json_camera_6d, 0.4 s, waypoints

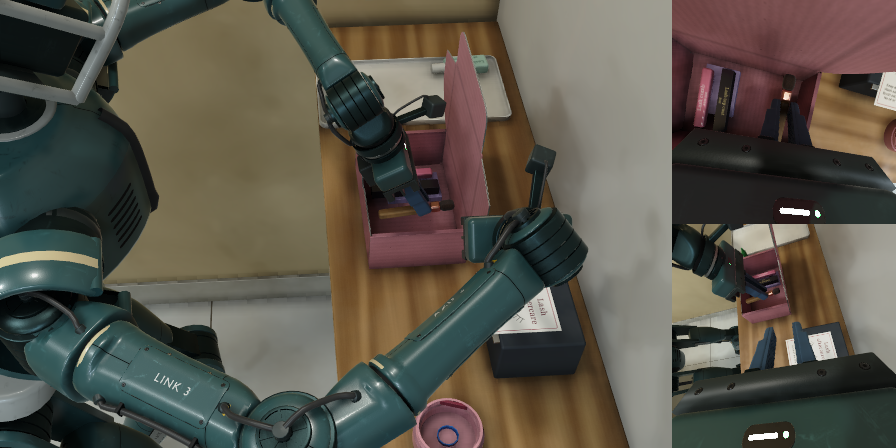R 190 7 1037, -5 -7 100, 100 -5 5, 24. L 121 -32 1246, 47 60 65, 8 70 -71, 12. Base. Camera 1007, 0 -66 -75
{"right": {"position": [0.190, 0.007, 1.037], "rotation": [-0.042, -0.996, -0.076, 0.998, -0.045, 0.045], "gripper": 0.024}, "left": {"position": [0.121, -0.032, 1.246], "rotation": [0.880, -0.385, -0.278, 0.084, 0.703, -0.706], "gripper": 0.012}, "base": [0.000, 0.000, 0.000]}

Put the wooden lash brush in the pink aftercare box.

{"right": {"position": [0.190, 0.007, 1.037], "rotation": [-0.042, -0.996, -0.076, 0.998, -0.045, 0.045], "gripper": 0.024}, "left": {"position": [0.124, 0.003, 1.284], "rotation": [0.922, -0.324, -0.211, 0.084, 0.701, -0.708], "gripper": 0.010}, "base": [0.000, 0.000, 0.000]}
